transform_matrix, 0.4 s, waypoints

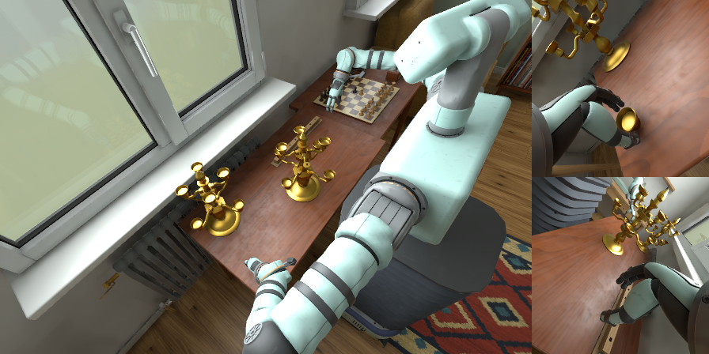R 478 -345 162, -1 -1 -100, 1 100 -1, 53, tips 13 7 104, 20 72 105, 6 72 105. L 307 403 29, -1 0 -100, -100 -2 1, 52, tips 13 -7 104, 20 -72 105, 6 -72 105. Base. Camera 37 536 909, 46 -41 -79, -76 -64 -11
right matrix: -1.000 0.008 -0.006 0.478 0.008 1.000 -0.008 -0.345 0.006 -0.008 -1.000 0.162; gripper: 0.053; thumb: 0.013 0.007 0.104; index: 0.020 0.072 0.105; middle: 0.006 0.072 0.105
left matrix: 0.016 -1.000 -0.005 0.307 -1.000 -0.016 -0.003 0.403 0.002 0.005 -1.000 0.029; gripper: 0.052; thumb: 0.013 -0.007 0.104; index: 0.020 -0.072 0.105; middle: 0.006 -0.072 0.105
base: 0.000 0.000 0.000

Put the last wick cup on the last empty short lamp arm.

right thumb: 0.013 0.006 0.104
left matrix: 0.016 -1.000 -0.004 0.307 -1.000 -0.016 -0.001 0.402 0.001 0.005 -1.000 0.028; gripper: 0.042; thumb: 0.013 -0.012 0.104; index: 0.020 -0.066 0.105; middle: 0.006 -0.067 0.105
